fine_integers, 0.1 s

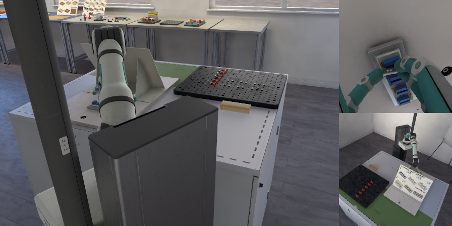R 663 -300 42, -3 15 -99, 69 72 9, 147, tips 0 -118 127, 9 -1 146, 6 8 147, -69 95 130, -25 -7 146. Base. Camera -504 315 624, 68 -57 -45, -66 -75 -4
66291,-29962,4171,-11339,-28291,-2009,14730,0,-11836,12673,886,-84,14569,570,782,14727,-6868,9461,12950,-2464,-732,14633,0,0,0

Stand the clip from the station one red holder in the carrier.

66306,-29910,3873,-11348,-28293,-2007,14552,0,-11847,12662,618,59,14413,445,516,14592,-6880,9504,12882,-2165,-637,14518,0,3,-1
